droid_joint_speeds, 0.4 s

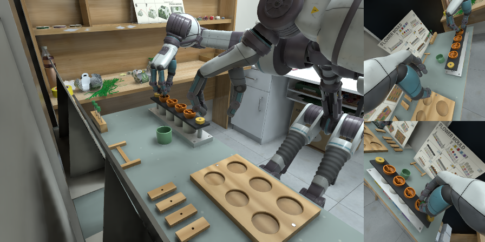R joints -31 85 82 137 80 -69 30, 550 -380 121, 2 -3 -100, 97 25 1, 10, tips 21 40 153, 34 69 155, 9 71 154. L joints 137 42 -83 123 84 -66 35, 625 -27 176, 1 -1 -100, -64 77 -1, 49, tips 21 -23 153, 34 -93 154, 9 -93 154. Torso joints 271. Camera 1020 336 408, -55 -71 -45, -79 62 -2

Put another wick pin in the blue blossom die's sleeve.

[0.08, 0.20, -0.01, -0.34, 0.04, -0.07, 0.04, 0.75, 0.000, -0.006, 0.000, -0.001, 0.016, -0.001, 0.000, 0.015, 0.000, 0.00, 0.00, 0.00, 0.00, 0.00, 0.00, 0.00, 0.59, 0.000, 0.000, 0.000, 0.000, 0.000, 0.000, 0.000, 0.000, 0.000, 0.000]
